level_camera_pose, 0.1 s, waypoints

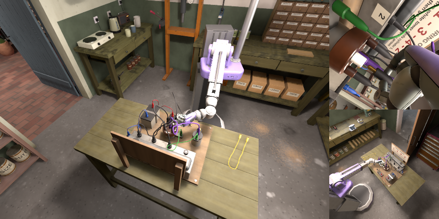R 45 754 640, -91 7 40, -40 2 -92, 0, tips 18 35 104, 19 60 105, 7 33 70, -8 29 64, -17 31 57. Base. Camera 1762, -2 72 69, 100 2 0
R511688410409507540460502408000t500500500i500500500m500500500r500500500l500500500 B500500500

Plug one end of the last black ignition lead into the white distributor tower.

R511690410409507540460502408000t501510494i503488492r500500498l501500501 B500499500
